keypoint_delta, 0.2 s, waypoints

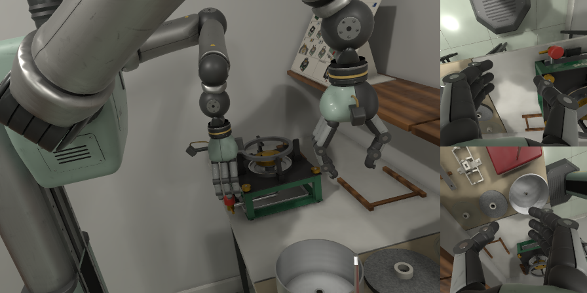R 183 305 568, -1 100 0, -100 -1 9, 51, tips 0 -35 145, 23 33 146, 0 34 147, -23 33 147. L -53 467 839, 0 100 -3, 9 3 100, 69, tips 0 45 145, 23 -43 147, 0 -42 147, -23 -43 147. Base. Camera 1448, -7 38 92, 99 17 0

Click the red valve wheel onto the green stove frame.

done
